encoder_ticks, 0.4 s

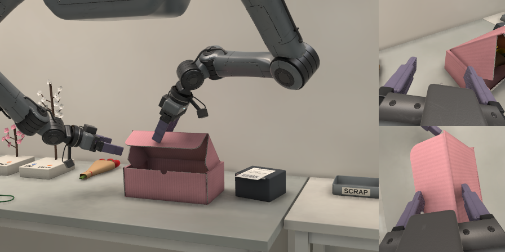R joints 27 24 -66 107 -56 -43 38, 317 63 204, 9 50 -86, 99 2 12, 72. L joints -18 55 -44 95 19 17 29, 358 268 145, 77 -53 -36, -60 -79 -12, 92. Torso joints 700. Base. Camera -1055 -613 486, 91 39 -17, 39 -92 -3
2358,2324,1302,3264,1411,1561,2477,72,1839,2676,1550,3134,2260,2241,2377,92,700,0,0,2048

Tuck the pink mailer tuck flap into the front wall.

2358,2325,1302,3264,1412,1561,2475,72,2143,2663,1468,2973,1906,2275,2343,94,700,0,0,2048
